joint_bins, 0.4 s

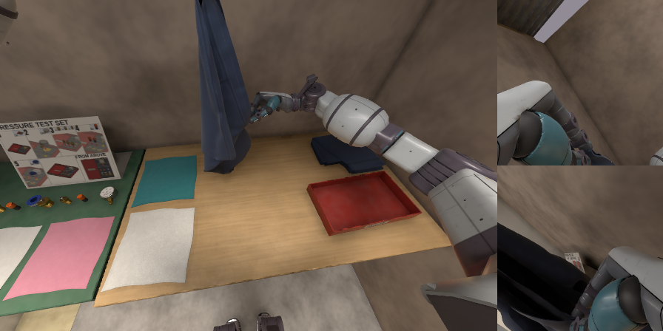R joints 72 46 -58 86 144 -62 2, 668 -75 343, -66 72 -20, 74 67 0, 0, tips 20 47 153, 25 64 155, 9 55 78. L joints 100 50 -53 107 122 -43 -22, 636 30 686, 18 -69 -70, -18 68 -71, 0, tips 20 -47 154, 31 -64 155, 6 -61 154. Torso joints 525. Base. Camera 158 -9 695, 64 -7 -77, -12 -99 0

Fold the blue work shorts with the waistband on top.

125 134 132 137 124 140 124 0 128 128 128 128 128 128 128 128 128 127 130 129 128 128 128 128 0 128 128 128 128 128 128 128 128 128 128 128 128 128
